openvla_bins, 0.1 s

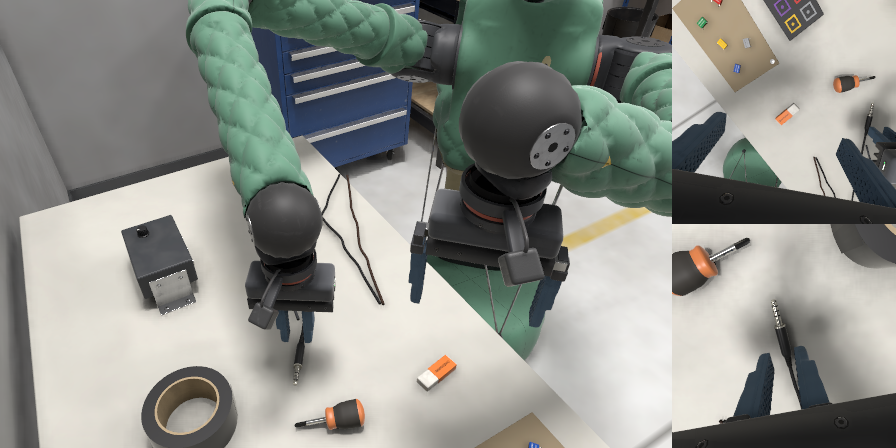R -56 155 716, 2 76 64, -100 -3 6, 22. L 145 80 519, 2 76 65, -96 -17 23, 110. Camera 640, -2 -76 -65

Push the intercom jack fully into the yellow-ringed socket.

128 134 134 128 128 128 51 128 128 128 128 128 128 255
